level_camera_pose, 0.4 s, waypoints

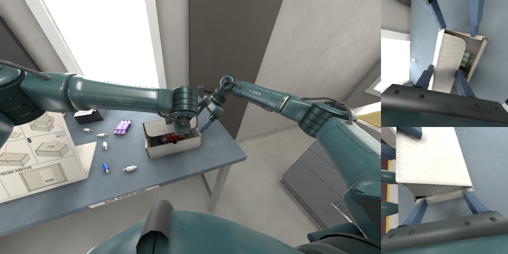R 34 370 449, -57 80 -18, -30 0 96, 88. L -53 311 380, -19 77 61, 23 64 -73, 52. Base. Camera 448, 0 66 75, 100 0 0
R508593362443580482470500596088 L487578345481577561523564427052 B500500500

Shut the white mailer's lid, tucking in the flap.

R508597362445582482471501596088 L487586345484584552525554420062
